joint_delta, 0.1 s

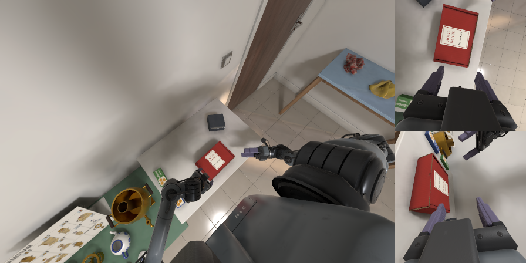R joints -49 55 -28 79 31 67 -48, 135 -372 175, 68 72 -11, 13 3 99, 75. L joints 7 11 -55 110 -76 -64 47, 201 -97 209, 0 -42 -91, -100 0 0, 75. Torso joints 656. Base. Head -43 68. Camera 202 -39 964, 27 -26 -93, -68 -73 0

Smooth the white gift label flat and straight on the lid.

done
